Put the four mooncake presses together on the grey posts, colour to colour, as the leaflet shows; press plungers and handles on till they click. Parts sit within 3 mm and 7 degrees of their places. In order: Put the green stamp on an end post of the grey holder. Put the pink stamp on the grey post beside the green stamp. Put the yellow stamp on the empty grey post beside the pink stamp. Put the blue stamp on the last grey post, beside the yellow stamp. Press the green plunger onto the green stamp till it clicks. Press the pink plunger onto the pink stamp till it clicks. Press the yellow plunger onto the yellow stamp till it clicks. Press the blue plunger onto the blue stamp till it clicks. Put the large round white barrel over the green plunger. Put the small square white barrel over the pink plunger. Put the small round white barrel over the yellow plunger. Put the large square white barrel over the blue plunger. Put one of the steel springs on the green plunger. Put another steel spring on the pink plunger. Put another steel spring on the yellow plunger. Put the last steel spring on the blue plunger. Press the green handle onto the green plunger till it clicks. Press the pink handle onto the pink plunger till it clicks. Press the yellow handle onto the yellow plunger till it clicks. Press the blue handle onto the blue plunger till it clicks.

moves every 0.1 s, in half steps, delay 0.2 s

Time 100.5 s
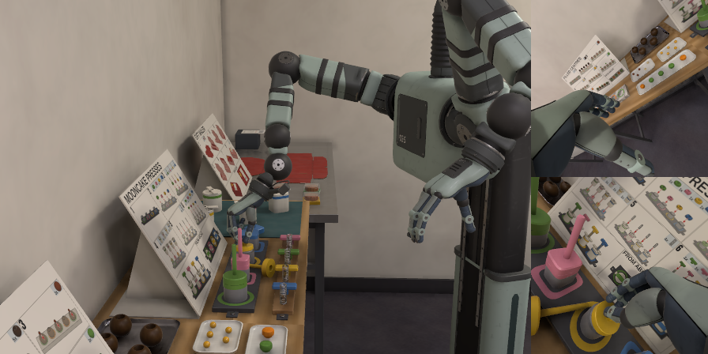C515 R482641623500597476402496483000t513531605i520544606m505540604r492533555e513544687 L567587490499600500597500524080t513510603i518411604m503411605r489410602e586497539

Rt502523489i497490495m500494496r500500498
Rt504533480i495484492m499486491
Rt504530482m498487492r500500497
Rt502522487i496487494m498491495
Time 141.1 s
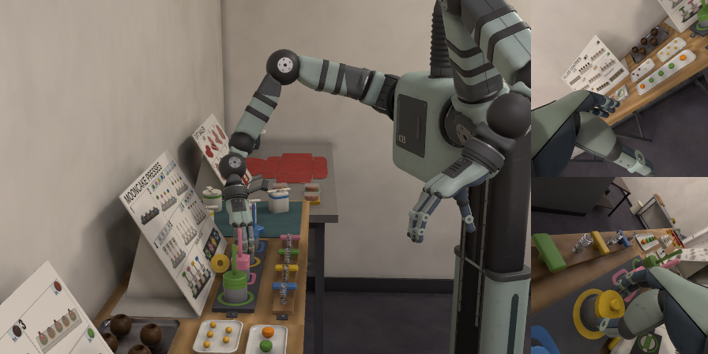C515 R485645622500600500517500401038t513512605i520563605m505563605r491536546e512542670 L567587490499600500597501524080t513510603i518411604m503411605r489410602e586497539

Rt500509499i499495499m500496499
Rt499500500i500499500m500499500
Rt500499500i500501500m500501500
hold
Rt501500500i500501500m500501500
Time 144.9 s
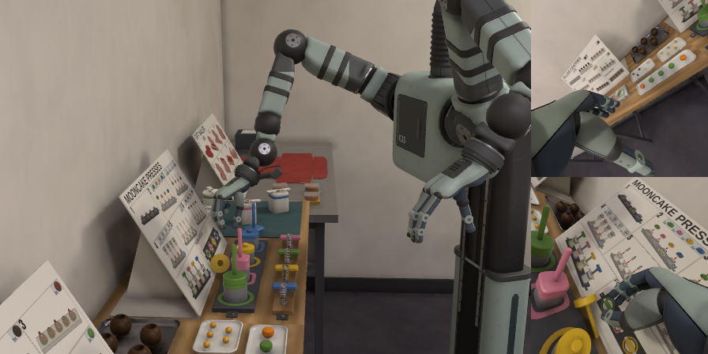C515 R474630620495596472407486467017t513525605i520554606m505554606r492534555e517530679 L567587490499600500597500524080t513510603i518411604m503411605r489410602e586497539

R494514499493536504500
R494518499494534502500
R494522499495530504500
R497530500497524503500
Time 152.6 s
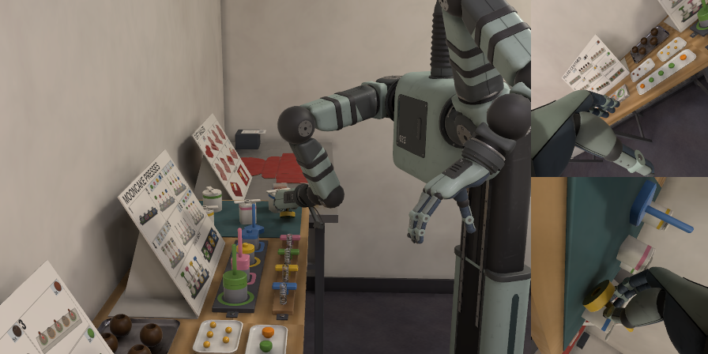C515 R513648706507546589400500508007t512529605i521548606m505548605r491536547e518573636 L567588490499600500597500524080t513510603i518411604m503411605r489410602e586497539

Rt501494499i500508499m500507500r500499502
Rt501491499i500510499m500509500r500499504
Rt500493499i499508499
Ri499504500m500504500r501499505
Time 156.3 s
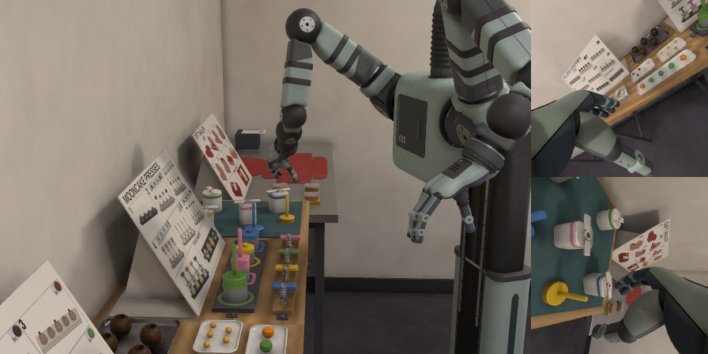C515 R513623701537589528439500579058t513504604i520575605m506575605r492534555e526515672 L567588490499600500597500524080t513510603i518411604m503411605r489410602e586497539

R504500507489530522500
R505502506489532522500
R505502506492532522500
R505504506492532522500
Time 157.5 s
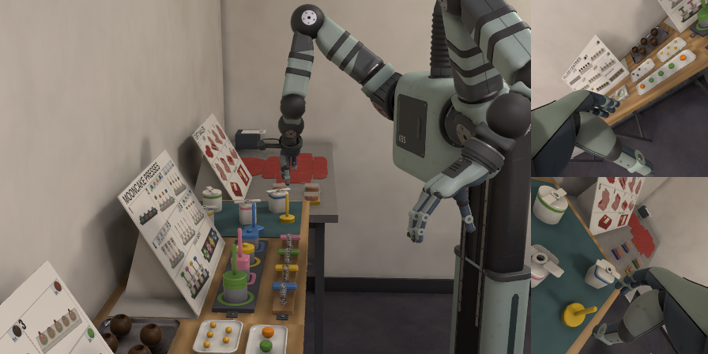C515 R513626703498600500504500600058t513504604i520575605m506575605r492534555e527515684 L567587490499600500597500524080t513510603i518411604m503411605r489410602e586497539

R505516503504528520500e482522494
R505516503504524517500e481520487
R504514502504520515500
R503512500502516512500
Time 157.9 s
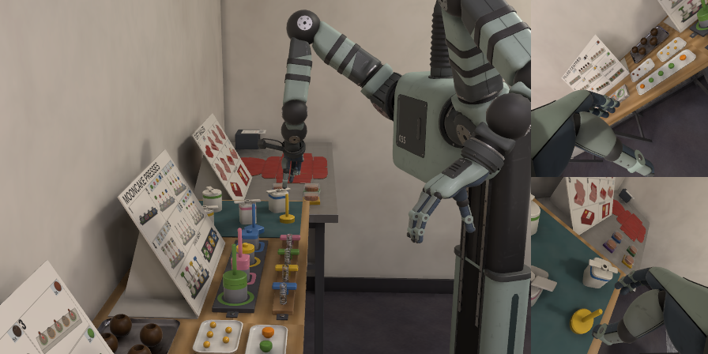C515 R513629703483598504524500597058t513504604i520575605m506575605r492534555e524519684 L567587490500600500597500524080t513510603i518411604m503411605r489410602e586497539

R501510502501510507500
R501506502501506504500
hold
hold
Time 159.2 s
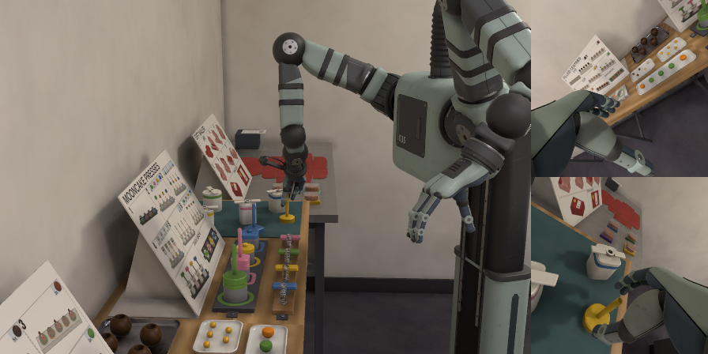C515 R513645703476597508534500594058t513504604i520575605m506575605r492534555e514537679 L567587490500600500597500524080t513510603i518411604m503411605r489410602e586497539

R504538502
R503526500
R500512500
R501504502499500498500
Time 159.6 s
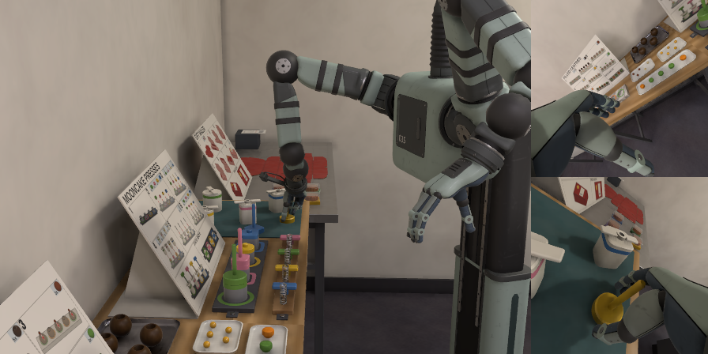C515 R513654703476597508534500594058t513504604i520575605m506575605r492534555e511545677 L567587490499600500597500524080t513510603i518411604m503411605r489410602e586497539

hold
Rt500504501i500498500m499498501
Rt500507501i500495500m499495501
Rt500506500
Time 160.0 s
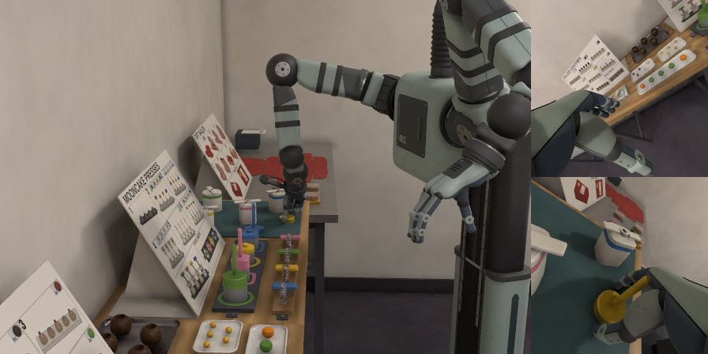C515 R513655703477597508534500594058t513504604i520575605m506575605r492534555e511545677 L567588490499600500597500524080t513510603i518411604m503411605r489410602e586497539

R502504499i500495500m500495500
Rt500503500i500495500m500495500
Rt500504500i500495500
Ri500495500
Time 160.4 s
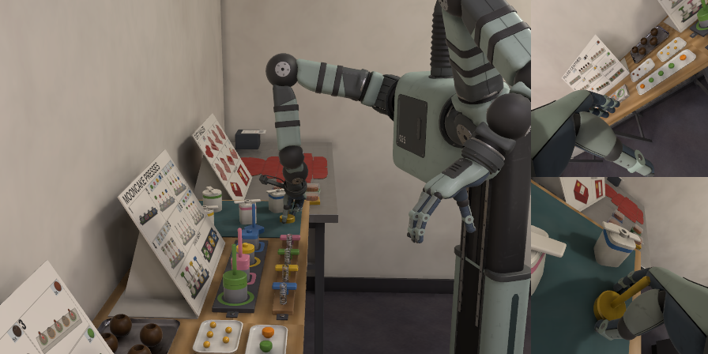C515 R514655704477597509534499594048t513510604i520569605m506573605r492534555e511545677 L567587490499600500597500524080t513510603i518411604m503411605r489410602e586497539

Rt500499500i500498500
Ri500501500
hold
Rt500501500i500499500m499499500
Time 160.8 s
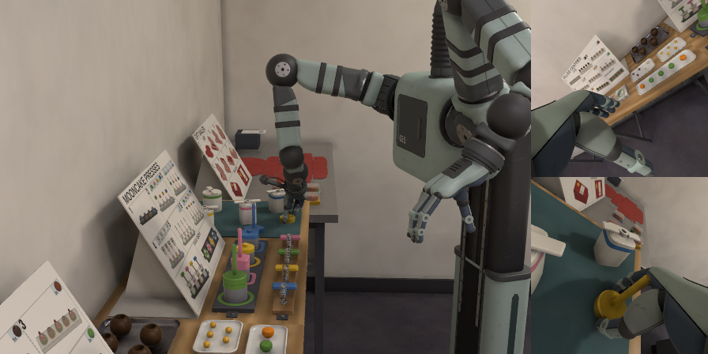C515 R514655704477597509534499594047t513511605i520566605m506573605r492534555e511545677 L567587490499600500597500524080t513510603i518411604m503411605r489410602e586497539

Rt500509499i500494499m499496500r500500499
Rt501516497i499491498m499492499r500500497
Rt501520496i499489498m499489499
R500500497m499489499r500500498
R499486496498498501500t502518497i499485498m499491500r500500498
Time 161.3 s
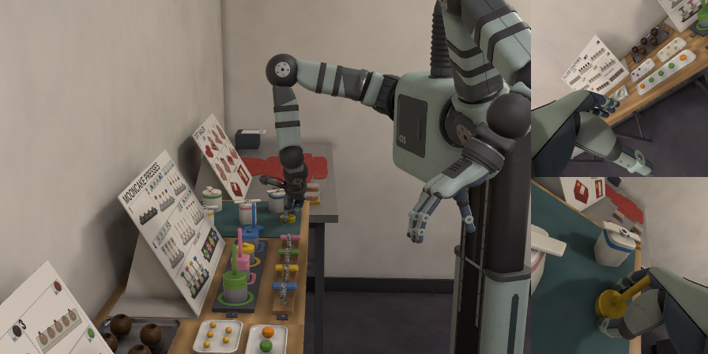C515 R514655704477597509534499594040t512515604i520566605m506570604r492534553e511545677 L567587490499600500597500524080t513510603i518411604m503411605r489410602e586497539

R497468490498494501500t503518496i498484497r500500498
R494454479498488501500t503516497i498486498m500496499r500500498
R491450466500480500500t503513498i498488499m500498500r500500498
R485456453500472500500r500500498
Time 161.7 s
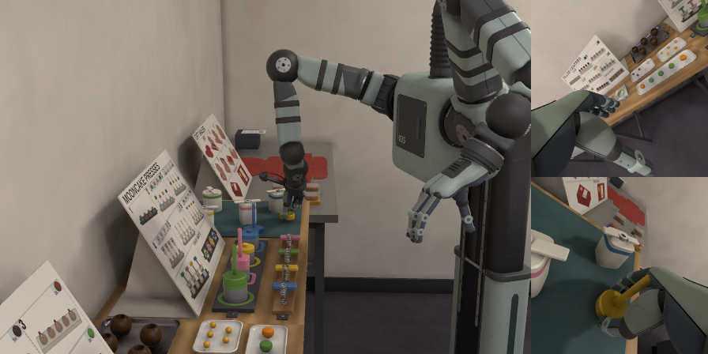C515 R512648700476597506528501596038t512515604i520565605m505567605r492534550e513540676 L567587490500600500597500524080t513510603i518411604m503411605r489410602e586497539

R480464444500466500500i499488498r500501498
R477470437500464500500m500498499
R477470434500462500500e511476457
R478472435500462500500
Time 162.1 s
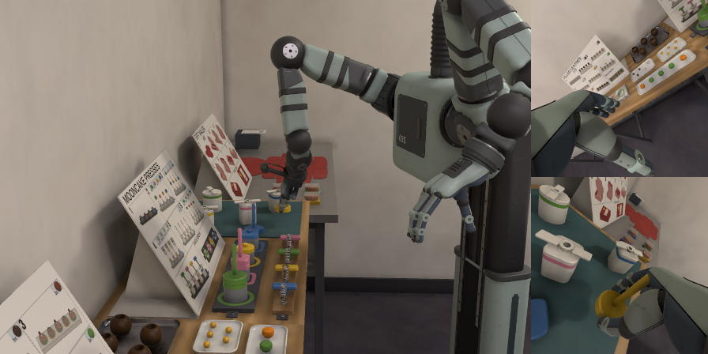C515 R508641688475597501504500600039t513514604i520565606m505567605r492535548e515532667 L567587490499600500597500524080t513510603i518411604m503411605r489410602e586497539

R479474437500462500500r500501499
R477476437500464500500
R477478437498462501500
R478480435498462501500
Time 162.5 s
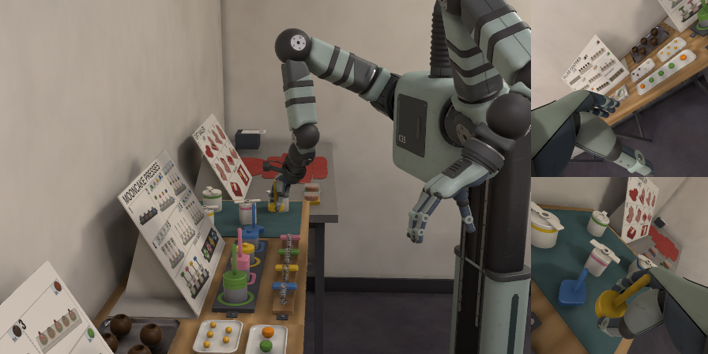C515 R504636675476597495480500598039t513514604i520565606m505567605r492536547e518527659 L567587490499600500597500524080t513510603i518411604m503411605r489410602e586497539

R478480435500462500500
R475482435500462500500
R477484437498462501500
R477488437498462501500
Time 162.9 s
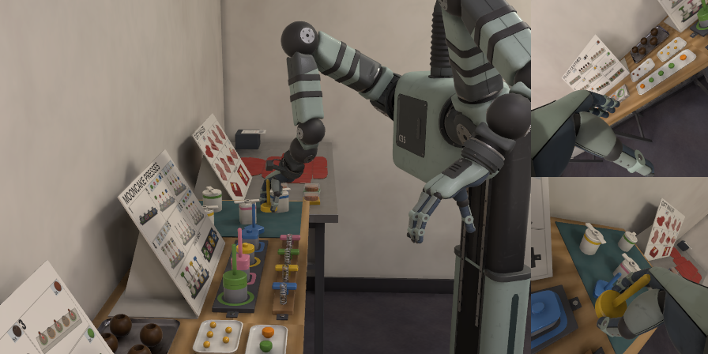C515 R499632661478597489454500589039t513514604i520565606m505567605r492536547e522523653 L567588490499600500597500524080t513510603i518411604m503411605r489410602e586497539

R477490437500462500500
R475494435500462500500
R477500437498462501500
R477504437498462501500
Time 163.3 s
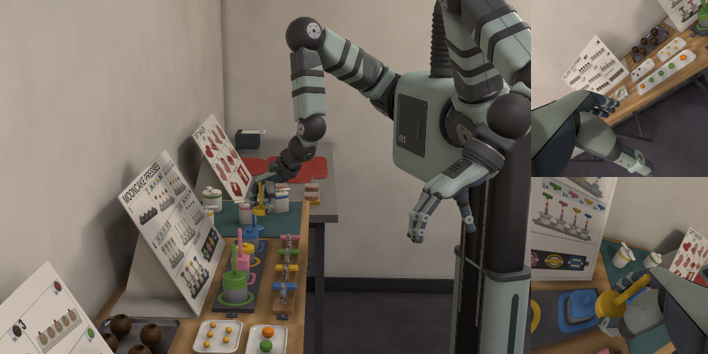C515 R494630647482597483432500573039t513514604i520565606m505567605r492536547e524521650 L567588490499600500597500524080t513510603i518411604m503411605r489410602e586497539

R477508437500462500500
R478512438500464500500
R479514442497466500500
R484518451497472500500
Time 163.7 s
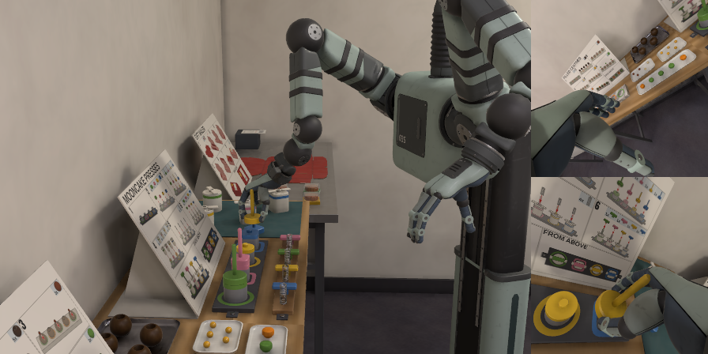C515 R489632633487597479415499552039t513514604i520565606m505567605r492536547e524523648 L567588490499600500597500524080t513510603i518411604m503411605r489410602e586497539

R486522460500476500500t501515497m501498500
R490522472500482500500t501516497i498487498
R493520482500488500500
R498512494
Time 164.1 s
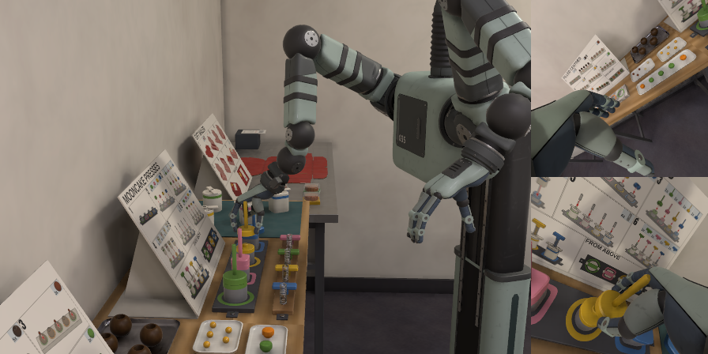C515 R485636624491597477407500536039t512514604i520565606m506567605r492536547e522527647 L567588490499600500597500524080t513510603i518411604m503411605r489410602e586497539

Rt502514498i499488498
R501498502498500501500
hold
hold
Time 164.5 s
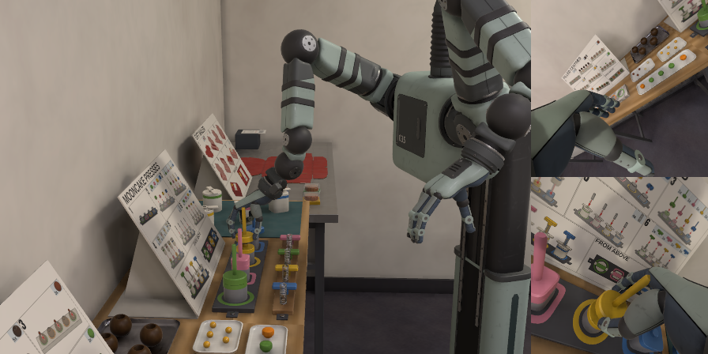C515 R485638623491597477406500534039t512514604i520565606m506567605r492536547e521529646 L567588490499600500597500524080t513510603i518411604m503411605r489410602e586497539

R503506503498500501500
R504512502496500501500
R504514502
R501512502
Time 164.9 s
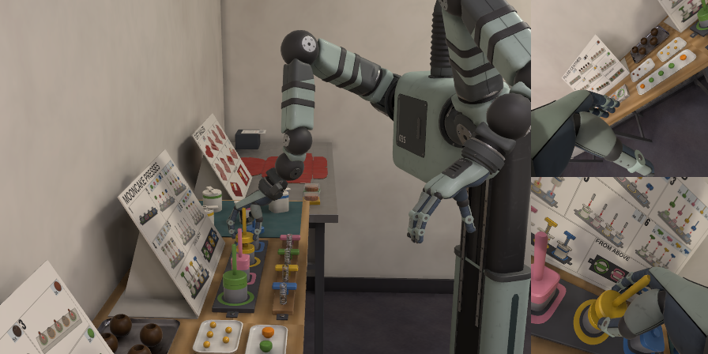C515 R485639622491597476406499534039t512514604i520565606m506567605r492536547e520530646 L567588490499600500597500524080t513510603i518411604m503411605r489410602e586497539

R501510502t503514498i498488498
R501510502
R503508503
R503508503
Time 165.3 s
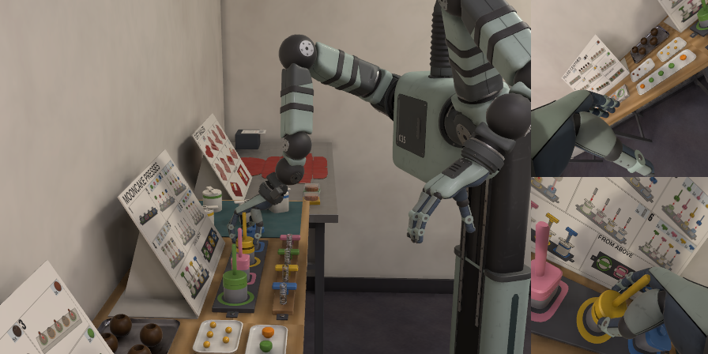C515 R485641622491596475406500534039t512514605i520565606m506567605r492536547e520532646 L567588490499600500597500524080t513510603i518411604m503411605r489410602e586497539

hold
Rt503515497
Rt503517496i498486497m500497499
Rt503519496m500496499
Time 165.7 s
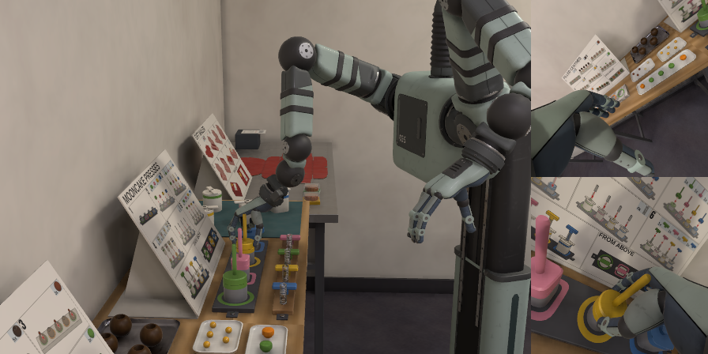C515 R485642622490596475406499534039t513514605i520565606m506567605r492536547e519533646 L567587490499600500597501524080t513510603i518411604m503411605r489410602e586497539

Rt502520495i498485496
Ri498485497
R503502503498500501500t501515497i499489498m500497500
Rt500505500i500496500m500499500
Rt500499500i500500501m500501500
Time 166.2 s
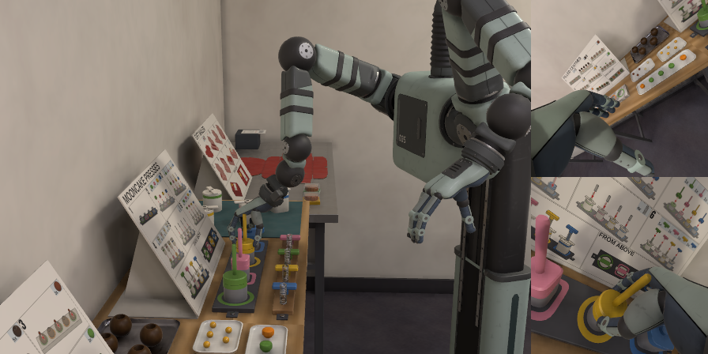C515 R485642622490596475406499534038t513515604i519565605m506566604r492536547e519533646 L567588490499600500597500524080t513510603i518411604m503411605r489410602e586497539

Ri500501500
Rt500499500m500501500
R503500503i500501500m500501500
Rt500497500i500503500m500503500
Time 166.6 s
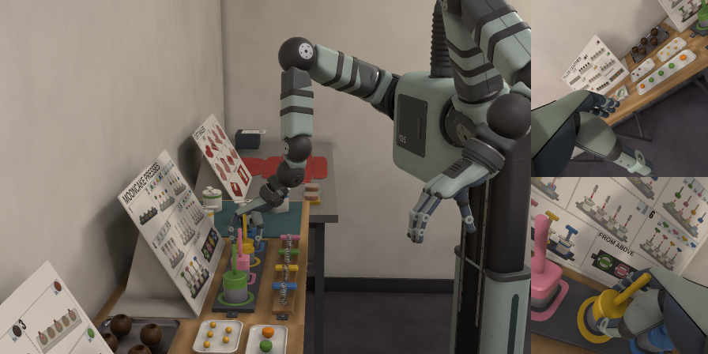C515 R485643622490596474406499534042t513512604i520567606m506568605r492536547e519533646 L567588490499600500597500524080t513510603i518411604m503411605r489410602e586497539

Rt500493500i500507500m500507500r500499502
Rt500493500m500507501r500499504
Rm499504501r500499504
Rm499500500r500499505
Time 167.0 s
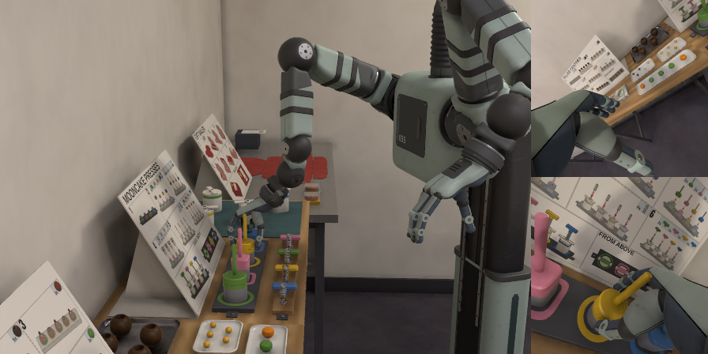C515 R485643623490596474406499534054t513507605i520573606m506574605r492535549e519533646 L567587490499600500597500524080t513510603i518411604m503411605r489410602e586497539

Rt499499500r500499504
R500498503r500499503
R500488503502500499500r500500502
R500478503503500497500
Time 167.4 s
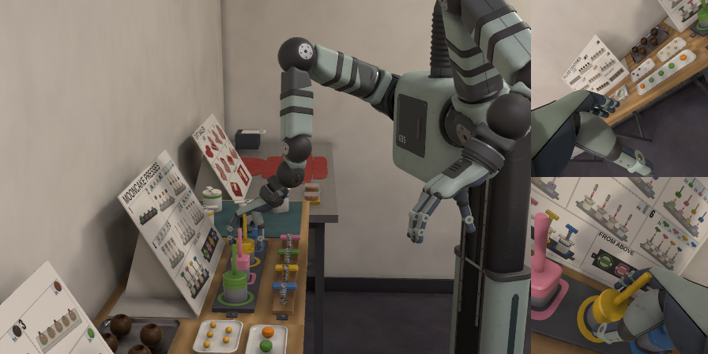C515 R485643623490596474406499534057t513504605i520574606m505574605r492534554e519533646 L567588490499600500597500524080t513510603i518411604m503411605r489410602e586497539

R501476502503500497500
R501482502
R501488502
hold
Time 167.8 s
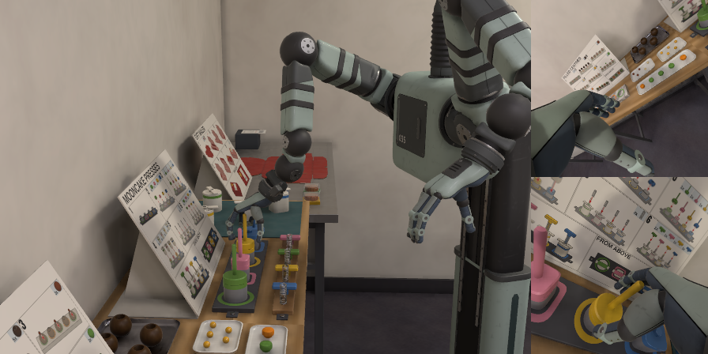C515 R485639623491597476406500534057t512504605i520574606m505574605r492534555e521529647 L567588490499600500597500524080t513510603i518411604m503411605r489410602e586497539

hold
Rt500502500m500498500
Rt500505500i500496500m500495500
Rt500508500i500493500m500492500
Rt500510500i500490500m500490500
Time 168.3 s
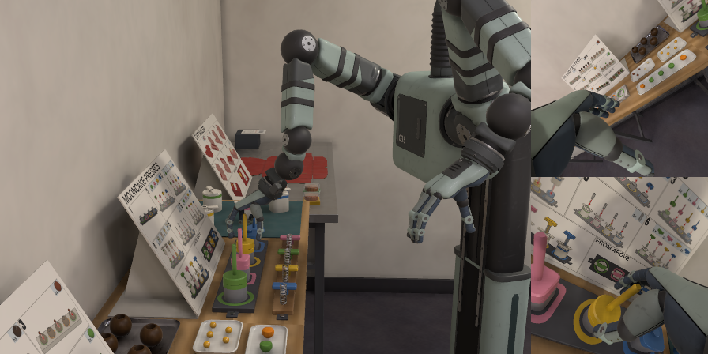C515 R485638623492597476406500534054t512506605i520573606m505572605r492534555e521529647 L567588490499600500597500524080t513510603i518411604m503411605r489410602e586497539

Rt500511500i500489500m500489500
Rt500510500m500495500
Rt500503500i500495500m500496500
Rt500503500i500496500m500496500
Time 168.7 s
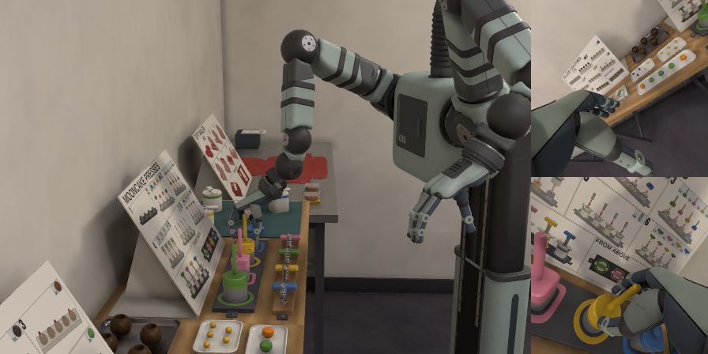C515 R485638623492597476406500534030t512518605i520561606m505560605r492534555e521529647 L567588490499600500597500524080t513510603i518411604m503411605r489410602e586497539

Rt500502499i500497499m500498500
Rt501510498i499494499m500496499r500500498
R501500502t501500500i500499500m501500500r499500500
R501506502t500505499i500497499m500497499r500500499
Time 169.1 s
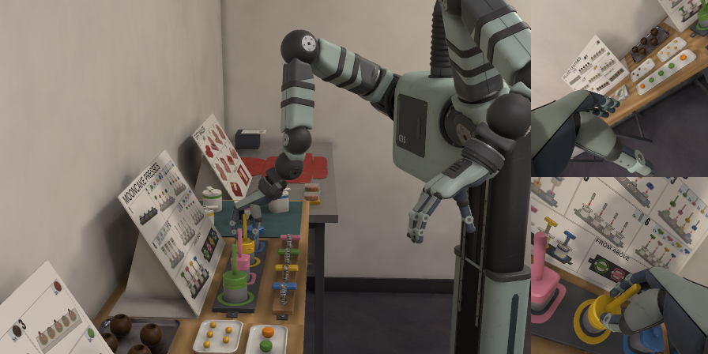C515 R485638623492597476406500534021t513523604i520556605m505557605r492534555e521529647 L567588490499600500597500524080t513510603i518411604m503411605r489410602e586497539

R503514503t499497501i500502500m500501501r500500501
R503518503
R504522502t500497501
R504528502
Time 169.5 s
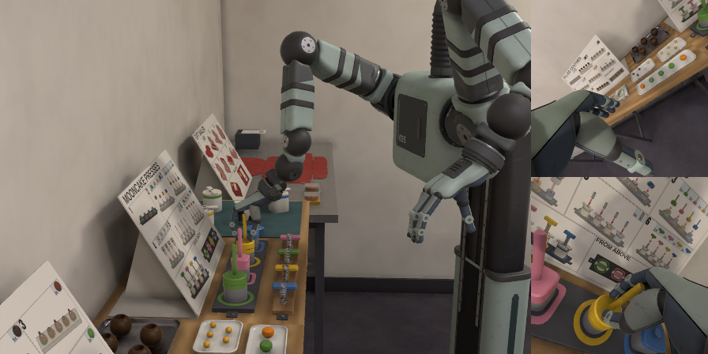C515 R484639623490597476406499534018t513524604i520556605m505555604r492534555e520530646 L567587490499600500597501524080t513510603i518411604m503411605r489410602e586497539

R507532502500500497500t500497501m500503503
Rt500496501m500504503
Rt499496501
R504524502t499495501m500505504
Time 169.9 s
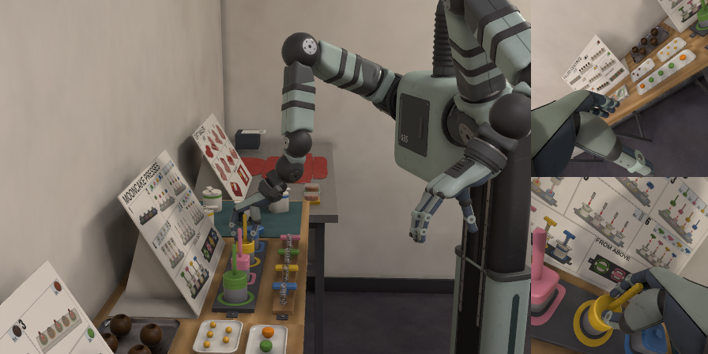C515 R484639623489597476406498534018t513524604i519556605m506555603r492534555e520531646 L568587490499600500597501524080t513510603i518411604m503411605r489410602e586497539

R507514502
R507502502t499495501m500506504
R507492502t499492501i500503500m499510504
Rt499492500i500506500m499514503
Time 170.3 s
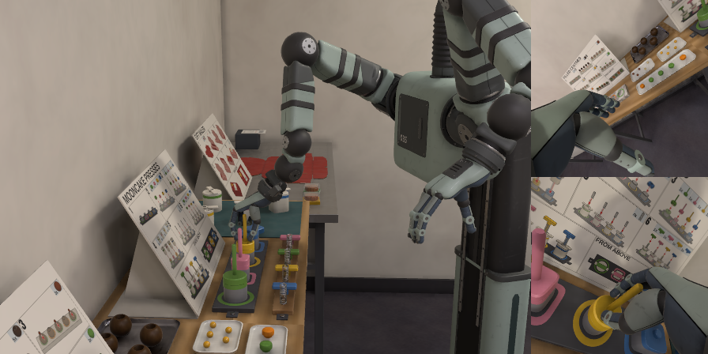C515 R484639623491597477406500534023t513520605i519556605m505555605r492534555e520530646 L567588490500600500597500524080t513510603i518411604m503411605r489410602e586497539

R504496502t500493500i500509501m499518502
Rt500492499i500510500m500512499
Rt501491500i500511500m501506498
Rt500492500i500509500m501502498
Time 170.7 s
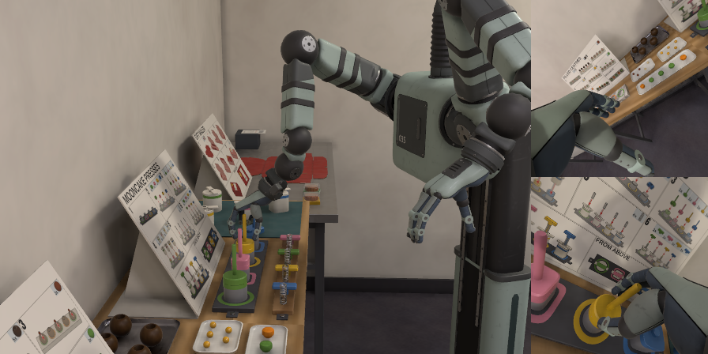C515 R485638623491597477406500534044t512512605i520566606m504572607r492534555e521529647 L567587490499600500597500524080t513510603i518411604m503411605r489410602e586497539

hold
Rt500498500
hold
R503510503
R503522503
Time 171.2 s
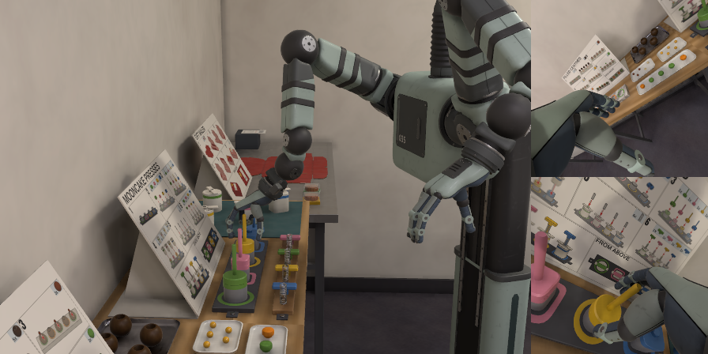C515 R485638623491597476406500534057t512505605i520574606m505574605r492534555e521529647 L567587490499600500597500524080t513510603i518411604m503411605r489410602e586497539

R501524502
R500516503
R501508502
hold
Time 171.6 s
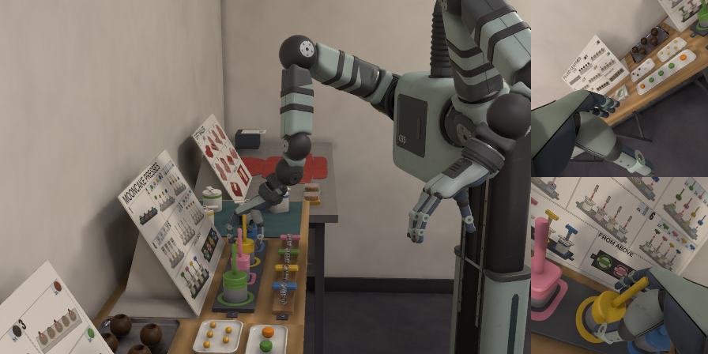C515 R485642623491597476406500534057t512505605i520574606m505574605r492534555e520532645 L567588490499600500597500524080t513510603i518411604m503411605r489410602e586497539

hold
Rt500501500m500498500
Rt500505500i500497500m500495500
Rm500495500
Rt500504500i500496500m500495500
